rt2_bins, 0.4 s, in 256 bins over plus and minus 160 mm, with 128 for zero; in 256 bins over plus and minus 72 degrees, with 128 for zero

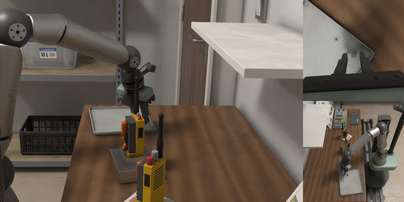R 315 -403 38, 25 -21 -94, -64 -77 0, 29. Base. Camera -979 -330 527, 95 -8 -31, -7 -100 3

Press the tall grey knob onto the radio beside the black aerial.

0 129 127 119 128 128 128 187 128 128 128
